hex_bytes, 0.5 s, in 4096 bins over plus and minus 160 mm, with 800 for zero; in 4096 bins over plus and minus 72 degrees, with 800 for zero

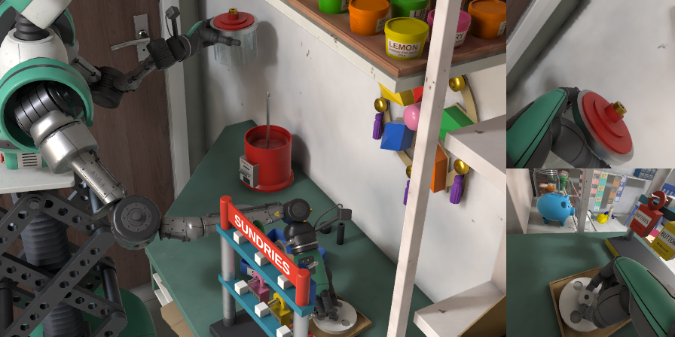R 166 1114 1083, 42 91 -5, -12 1 -99, 11, tips 15 27 125, 15 63 126, 6 44 74, -10 40 66, -21 39 59. L -55 791 1760, 98 11 19, 19 0 -98, 96, tips 13 14 122, 21 -111 120, 3 -110 125, -13 -110 121, -29 -104 103. Base. Camera 1147, 0 57 82, 100 0 0

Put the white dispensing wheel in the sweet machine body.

800800800800800800FFF80483E7F48037DB7FC8018037C98017FE7D080E8017CD800800800800800800037800800800800800800800800800800800800800800800800800800
